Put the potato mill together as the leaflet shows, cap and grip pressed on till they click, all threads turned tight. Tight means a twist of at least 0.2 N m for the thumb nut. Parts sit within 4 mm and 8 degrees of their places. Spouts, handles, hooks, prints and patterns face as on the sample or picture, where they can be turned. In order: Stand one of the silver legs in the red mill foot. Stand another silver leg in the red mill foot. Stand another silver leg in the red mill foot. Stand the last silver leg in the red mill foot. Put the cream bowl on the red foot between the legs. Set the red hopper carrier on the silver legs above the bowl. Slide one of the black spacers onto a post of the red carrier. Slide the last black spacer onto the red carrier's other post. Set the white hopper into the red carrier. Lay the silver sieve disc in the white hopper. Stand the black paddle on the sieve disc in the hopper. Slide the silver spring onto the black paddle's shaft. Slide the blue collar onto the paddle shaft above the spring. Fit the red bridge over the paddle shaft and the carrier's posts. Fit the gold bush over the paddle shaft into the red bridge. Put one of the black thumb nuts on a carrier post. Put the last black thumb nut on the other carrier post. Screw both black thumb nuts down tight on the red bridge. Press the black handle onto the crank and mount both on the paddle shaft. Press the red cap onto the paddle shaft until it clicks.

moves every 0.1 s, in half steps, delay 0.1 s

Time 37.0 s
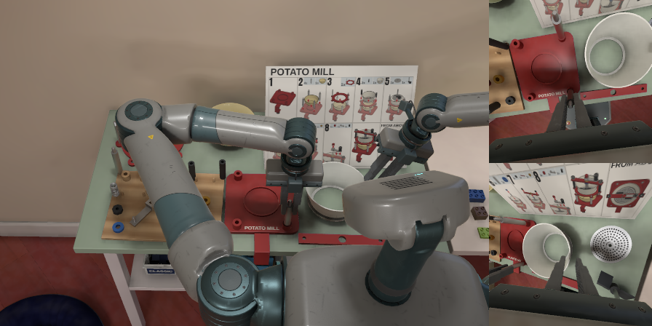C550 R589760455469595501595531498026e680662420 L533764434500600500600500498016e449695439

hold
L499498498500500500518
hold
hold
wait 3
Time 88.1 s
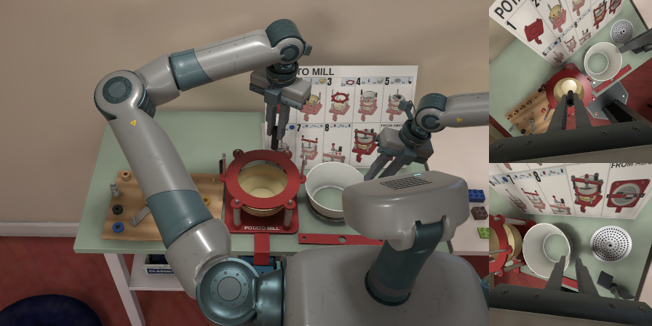C550 R589760455469595501595531498026e680662420 L526719459500600500586500449016e445671433

L595490472e578480530
L565506479
L535512486
L515508493
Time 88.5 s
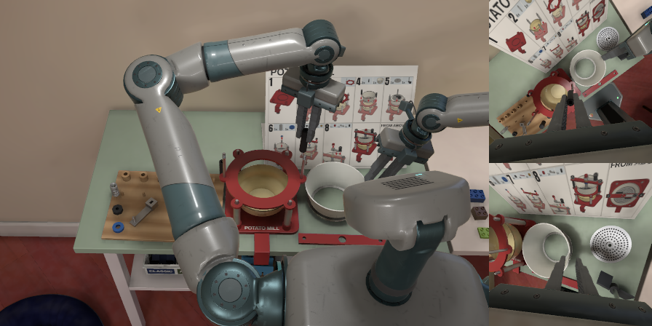C550 R590760455469595501595531498026e680662420 L541718455500600500586500449016e459666438

hold
hold
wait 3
L497500497
hold
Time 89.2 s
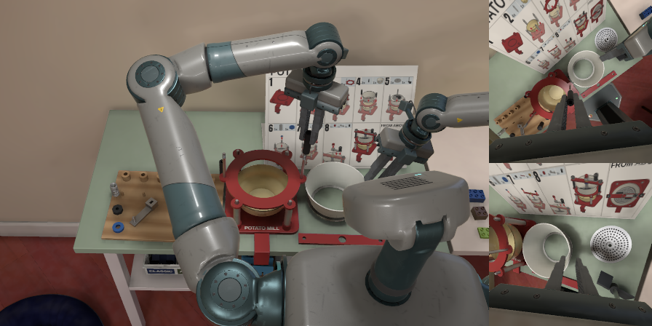C550 R589760455469595501595531498026e680662419 L542719455500600500586500449016e460666439

L497500497
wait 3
L498500496
L498504496
L498508496
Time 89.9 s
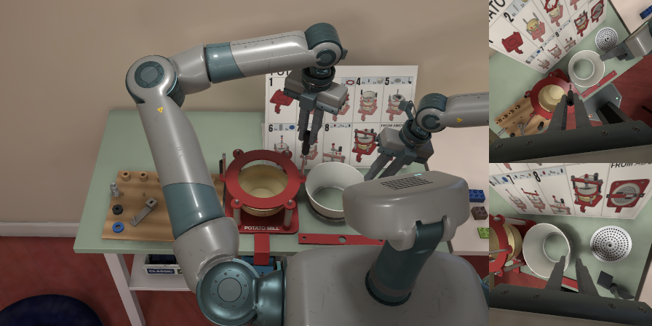C550 R589760455469595501595531498026e680662419 L542719454500600500586500449016e460666439

L499510498
L499510498
L499510498
L499510498
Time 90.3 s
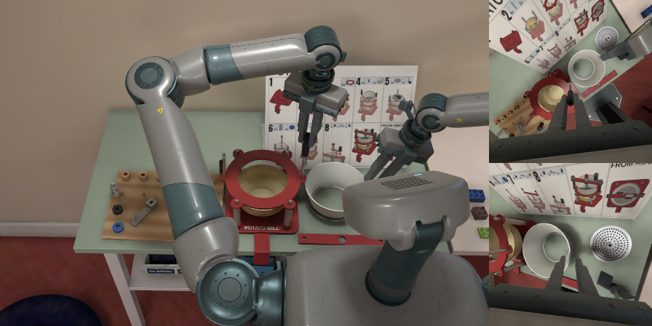C550 R589760455469595501595531498026e680662419 L542721454500600500586500449016e460667439

L497510499501500497500
L497510499500500496500
L497510497501500493500
L497510497
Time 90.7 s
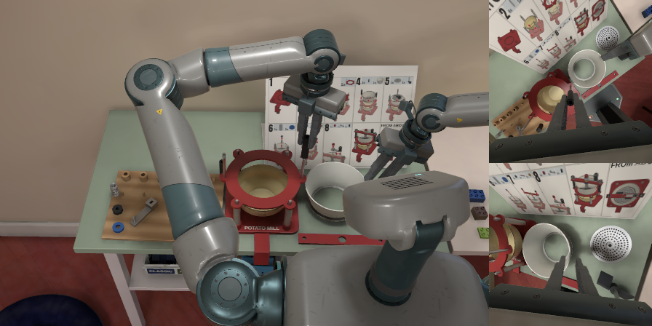C550 R589760455469595501595531498026e680662419 L542723454501600500586499449016e459669439

L497510497500500496500
L498510496
L499510498
L499510498
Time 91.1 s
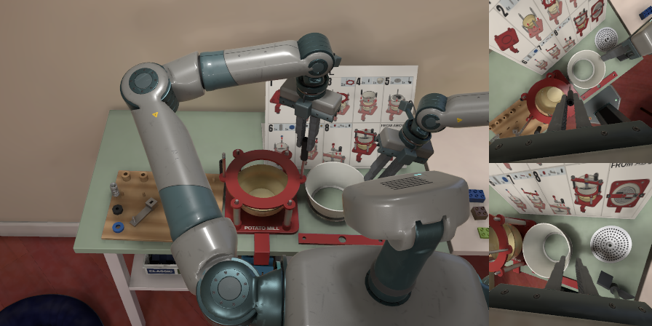C550 R589760455469595501595531498026e680662419 L541725454504600500586497449016e456671439

L501510497499500503500
L501510497501500506500
L504510498
L502508499501500506500
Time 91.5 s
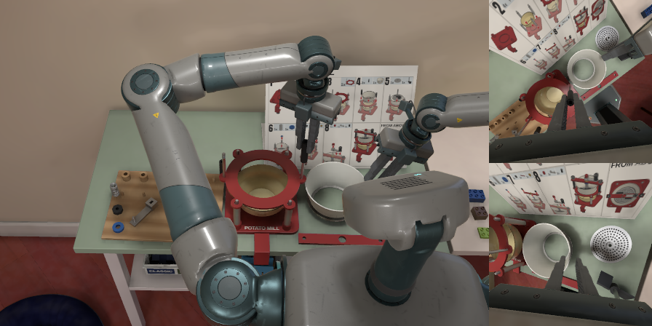C550 R589760455469595501595531498026e680662419 L541727454503600500586497449016e457672440

hold
hold
hold
hold
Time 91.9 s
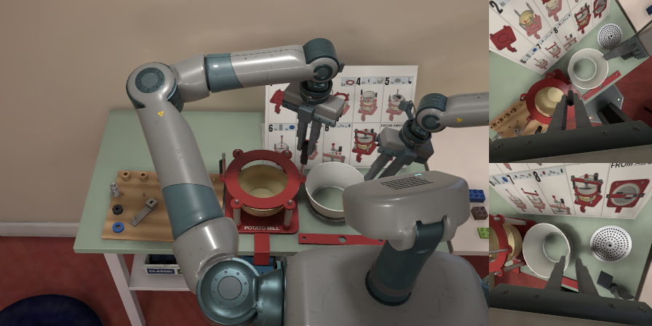C550 R589760455469595501595531498026e680662419 L542728455500600500586500449016e459672440

L500510496
L500522496
L499540498
L499550498
L499558498
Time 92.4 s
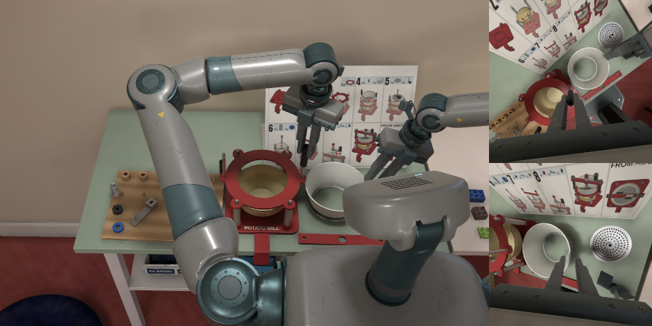C550 R589760455469595501595531498026e680662419 L542731454500600500586500449016e459674441

L499558498
L499550498
L499538498
L499522498
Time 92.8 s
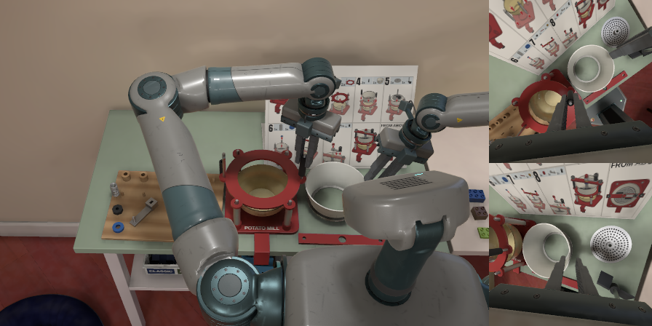C550 R589760455469595501595531498026e680662419 L542741454500600500586500449016e458680442

L499510498
hold
hold
hold
